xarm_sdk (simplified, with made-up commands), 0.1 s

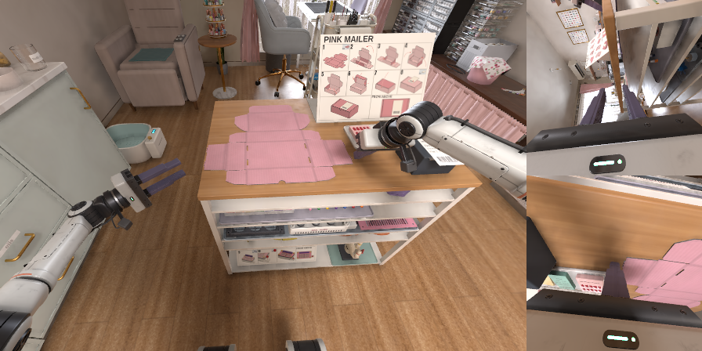R 643 -343 717, 53 1 -85, -1 100 0, 0. L 625 241 702, 62 -78 0, 0 0 -100, 40. Base. Head -3 48. Camera 149 -4 1183, 67 -4 -74, -5 -100 0
right.set_servo_cartesian([642.6, -342.6, 716.5, 179.7, 31.9, -179.8])
right.set_gripper_position(0)
left.set_servo_cartesian([625.2, 240.7, 701.6, -89.9, 0.1, -141.7])
left.set_gripper_position(268)
base.move(0.0, 0.0, 0.0)
head.move(-3.0, 48.0)

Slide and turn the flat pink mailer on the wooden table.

right.set_servo_cartesian([642.3, -338.6, 716.5, 179.7, 31.9, -179.8])
left.set_servo_cartesian([625.1, 240.9, 701.6, -89.9, 0.2, -141.7])
base.move(0.2, 0.0, 0.0)
